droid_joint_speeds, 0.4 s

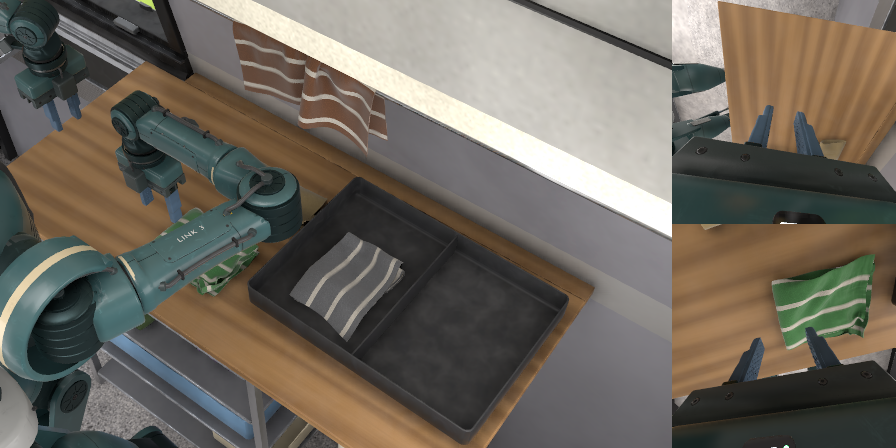R joints 89 19 -95 106 87 -88 88, 381 -24 84, 0 -6 -100, -1 -100 6, 59. L joints 114 51 -110 120 102 -81 -30, 388 198 159, 1 0 -100, 100 -9 1, 30. Torso joints 382. Base. Camera -254 -878 1290, 50 38 -78, 60 -80 0

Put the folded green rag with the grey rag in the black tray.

[-0.08, 0.06, -0.08, -0.03, -0.11, 0.06, -0.08, 0.46, 0.00, 0.00, 0.00, 0.00, 0.00, 0.00, 0.00, 0.72, 0.000, 0.000, 0.000, 0.000]
